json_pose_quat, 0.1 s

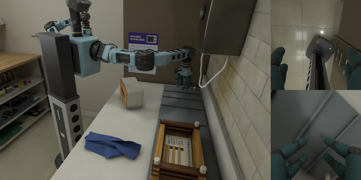R 372 -613 79, 0 0 -100, 44 90 0, 31, tips 18 -24 131, 19 23 131, -19 23 131, -19 -24 131. L 324 260 221, -1 0 -100, 48 -88 0, 112, tips 19 66 131, 19 -66 131, -19 -66 131, -19 66 131. Base. Camera -638 -1013 563, 71 55 -45, 62 -78 2
{"right": {"position": [0.372, -0.613, 0.079], "rotation": [0.000, -0.227, -0.974, 0.001], "gripper": 0.031, "thumb": [0.018, -0.024, 0.131], "index": [0.019, 0.023, 0.131], "middle": [-0.019, 0.023, 0.131], "ring": [-0.019, -0.024, 0.131]}, "left": {"position": [0.324, 0.260, 0.221], "rotation": [0.000, -0.969, -0.247, 0.003], "gripper": 0.112, "thumb": [0.019, 0.066, 0.131], "index": [0.019, -0.066, 0.131], "middle": [-0.019, -0.066, 0.131], "ring": [-0.019, 0.066, 0.131]}, "base": [0.000, 0.000, 0.000]}

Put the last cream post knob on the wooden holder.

{"right": {"position": [0.371, -0.613, 0.080], "middle": [-0.019, 0.024, 0.131], "ring": [-0.019, -0.023, 0.131]}, "left": {"position": [0.323, 0.260, 0.221], "rotation": [0.001, -0.969, -0.247, 0.002]}, "base": [0.040, 0.019, 0.000]}
